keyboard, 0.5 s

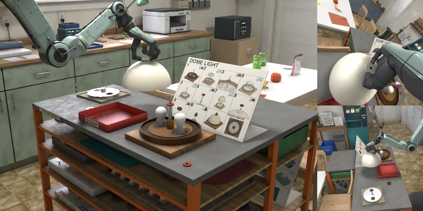R -63 350 1704, -1 100 0, 100 1 6, 20, tips 23 29 129, 23 83 130, 8 54 76, -14 52 68. Base. Camera 606, 0 31 95, 100 1 0

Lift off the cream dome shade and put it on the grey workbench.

> d18 f38 w85 x15
